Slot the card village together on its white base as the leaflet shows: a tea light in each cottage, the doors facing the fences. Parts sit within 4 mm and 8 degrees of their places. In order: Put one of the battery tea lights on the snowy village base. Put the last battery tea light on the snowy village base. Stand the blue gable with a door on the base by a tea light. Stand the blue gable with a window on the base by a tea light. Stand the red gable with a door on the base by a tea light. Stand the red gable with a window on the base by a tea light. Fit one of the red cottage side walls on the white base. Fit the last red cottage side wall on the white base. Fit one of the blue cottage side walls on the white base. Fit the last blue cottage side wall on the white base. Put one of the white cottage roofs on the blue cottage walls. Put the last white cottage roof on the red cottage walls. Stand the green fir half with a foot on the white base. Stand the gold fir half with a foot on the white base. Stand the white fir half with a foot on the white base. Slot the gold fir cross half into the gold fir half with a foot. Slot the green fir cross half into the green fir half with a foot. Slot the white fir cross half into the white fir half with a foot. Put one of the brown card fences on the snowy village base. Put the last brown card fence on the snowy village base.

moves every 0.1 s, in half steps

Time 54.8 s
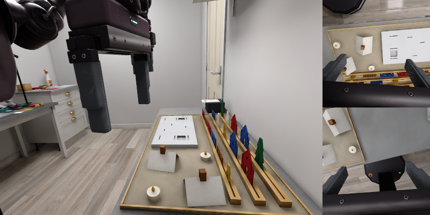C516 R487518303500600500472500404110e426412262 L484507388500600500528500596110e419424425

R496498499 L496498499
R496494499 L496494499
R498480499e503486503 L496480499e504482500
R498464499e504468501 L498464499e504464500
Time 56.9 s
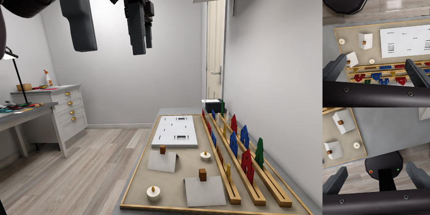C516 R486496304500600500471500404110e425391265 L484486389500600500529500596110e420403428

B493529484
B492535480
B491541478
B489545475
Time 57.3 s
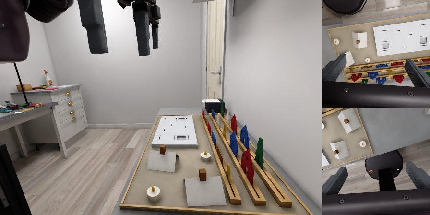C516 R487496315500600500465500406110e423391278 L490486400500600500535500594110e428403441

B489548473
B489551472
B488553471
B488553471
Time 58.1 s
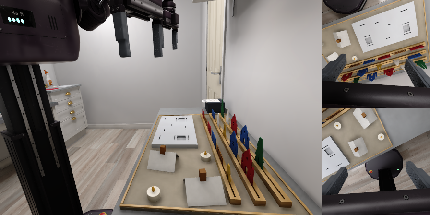C516 R490496342500600500449500414110e421391317 L508486425500600500551500586110e455402476

B491540478
B492535481
B493529484
B494522487
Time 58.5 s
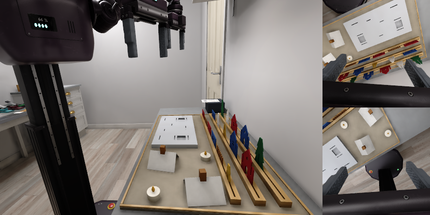C516 R493496351500600500444500417110e422391330 L516486433500600500556501583110e466402487

B496515491
B498508496
hold
hold
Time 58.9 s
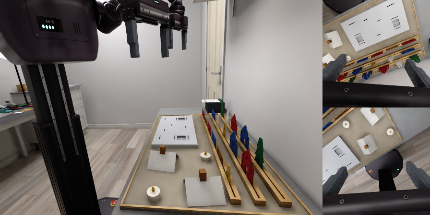C516 R493496354500600500443500418110e422391334 L518486435500600500557500582110e469402490

hold
hold
hold
hold
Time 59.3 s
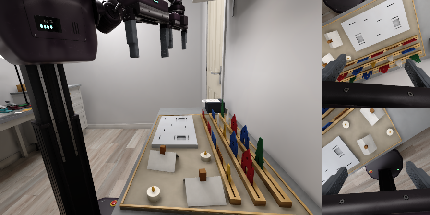C516 R493496353500600500443500418110e422391334 L518486435500600500557500582110e468403490

hold
hold
hold
B500500496
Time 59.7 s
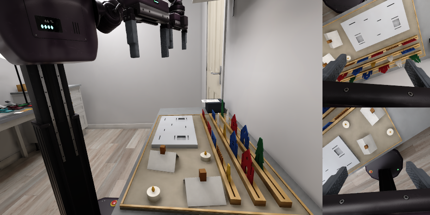C516 R493496353500600500443500418110e422391334 L518486435500600500557500582110e468402490

B500500486
B500500472
B499499458
B499499446
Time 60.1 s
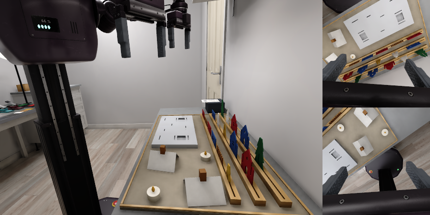C516 R489496346500600500436500423110e417391332 L520486425500600500564501577110e475402484

B499499437
B499499432
B499499431
B500499433
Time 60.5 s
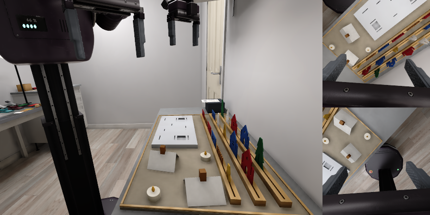C516 R475496327500600500422500438110e401391328 L521486398500600500578500563110e490402466

B500499438
B499499445
B499500456
B500500470
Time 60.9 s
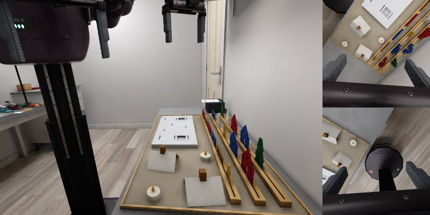C516 R460496314500600500412500452110e388391328 L518486376500600500588500548110e499402448

B500500485
hold
hold
hold
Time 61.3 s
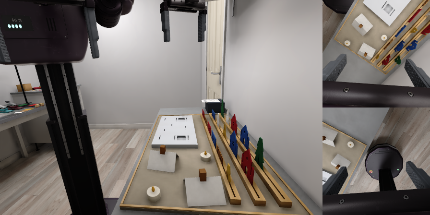C516 R458496313500600500411500454110e386391328 L518486373500600500589500546110e500403446

hold
hold
E503501
E521504
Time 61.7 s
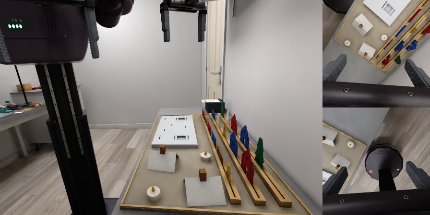C516 R458496312500600500411500454110e386391328 L517486373500600500589500546110e500402445

E550510
E577515
E587518
E576515
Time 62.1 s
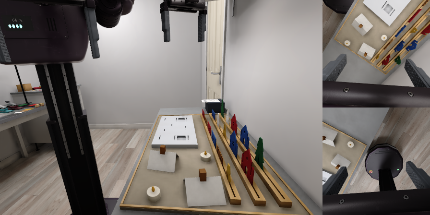C516 R458496313500600500411500454110e386391328 L518486373500600500589500546110e500402446

E548510
hold
hold
hold
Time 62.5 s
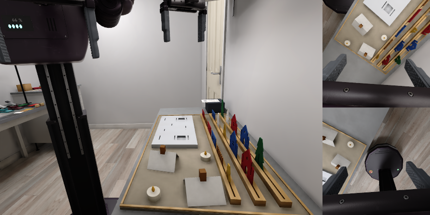C516 R458496313500600500411500454110e386391328 L517486373500600500589500546110e500402446

hold
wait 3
L498500502
L500504502498498502500
L504510502494494504500
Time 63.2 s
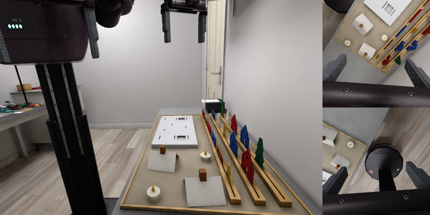C516 R458496312500600500411500454110e386391328 L518487373498600499588502547110e500403446

L506516502492494506500e518534520
L508522502490492506500e522544520
L506532500488492508500e524552520
L502540496488492512500e528562518
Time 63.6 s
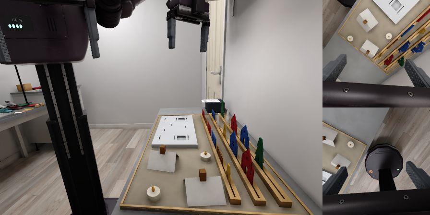C516 R458496313500600500411500454110e386391328 L520494373492599490585512552110e504412451

L496548490488494514500e532572510
L488556482490496514500e534578506
L480562474490500514500e536584496
L470564464490504514500e536586484
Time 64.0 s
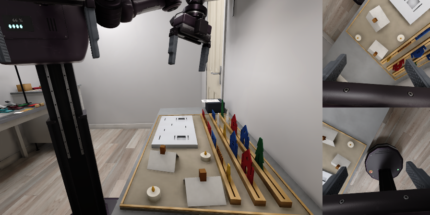C516 R458496313500600500411500454110e386391328 L518507368481596482582526552110e511429453

L460566454492508512500e538590472
L450566446496512510500e540586454
L442562440498516508500
Re506504500 L436558442500522506500e532568430
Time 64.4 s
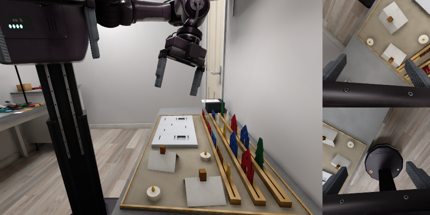C516 R458496312500600500411500454110e386391328 L507522356471594482584534542110e519448443

L434552440500526500500e528552420
L434546438500530494500e524544408
L440540448502530490500e518530406
L448532456504530486500e512516408
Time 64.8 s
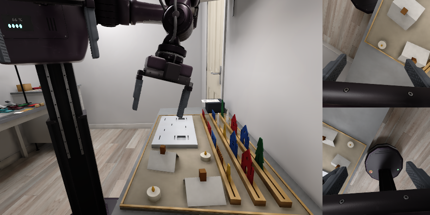C516 R458497312500600500411500454110e386391328 L494532343472596490593529522110e524457424

L460524462504530482500e508500412
L470520468504528480500e502492414
L480516472504526480500e498488424
L488512478502524480500e494486430
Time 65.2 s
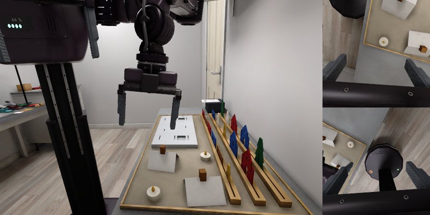C516 R458496312500600500411500454110e386391328 L488537336486599498599514502110e525456406

L496506482502520480500e494480444
L500502486502516482500e492482450
L502502490502512484500e492488460
L500500494500510490500e494486472
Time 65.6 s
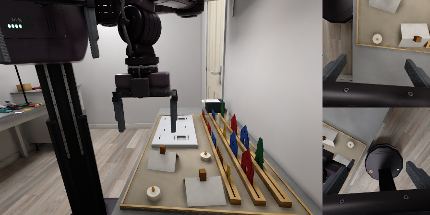C516 R458496312500600500411500454110e386391329 L489538332498600500600502490110e524452395

L500498496500506494500
hold
hold
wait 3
L494496502
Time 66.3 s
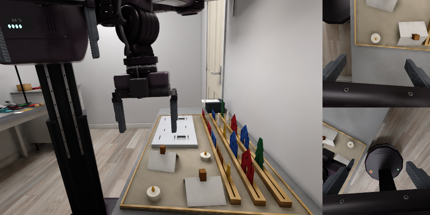C516 R458496313500600500411500454110e386391329 L489538332500600500599500489110e523451394

hold
hold
L496504500500500500460
L496526502500500500460e498500492
